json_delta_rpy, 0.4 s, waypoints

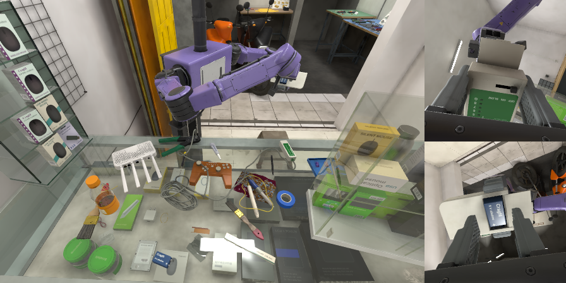R 476 22 1279, -19 81 -56, -97 -23 0, 45. L 463 61 1254, 20 -86 46, 10 -45 -89, 63. Base. Camera 716 -752 1608, -46 58 -67, 79 62 -1

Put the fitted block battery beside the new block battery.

{"right": {"position": {"x": 2.4, "y": -10.2, "z": -9.3}, "rotation": {"roll": 6.9, "pitch": 1.6, "yaw": 0.0}}, "left": {"position": {"x": 0.0, "y": -0.3, "z": 0.3}, "rotation": {"roll": -0.1, "pitch": -0.1, "yaw": 0.0}, "grip": 0.56}}
